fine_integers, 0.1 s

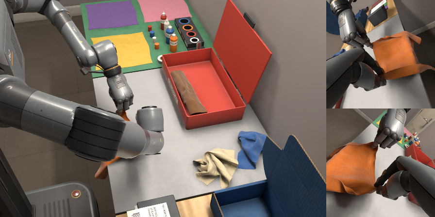R 453 -105 56, 0 -1 -100, 16 99 -1, 0, tips 13 41 123, 24 49 124, 6 45 63, -14 43 56. L 402 42 51, 0 0 -100, -33 94 0, 0, tips 16 -40 124, 24 -51 125, 6 -45 64, -14 -43 56. Base. Camera 300 -844 971, 20 67 -72, 96 -28 1
45252,-10469,5575,2502,31302,-158,0,1288,4124,12318,2365,4914,12446,560,4523,6303,-1355,4269,5601,40206,4238,5053,-5263,30965,-77,0,1559,-3983,12410,2382,-5108,12503,560,-4493,6366,-1354,-4267,5649,0,0,0

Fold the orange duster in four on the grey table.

46021,-9343,5791,2789,31237,-173,0,1824,5171,12019,2298,3947,12055,560,4473,6339,-1342,4254,5630,41726,5385,5336,-4717,31051,-88,0,1804,-5261,11978,2288,-3979,12033,560,-4502,6369,-1339,-4227,5679,4,0,3
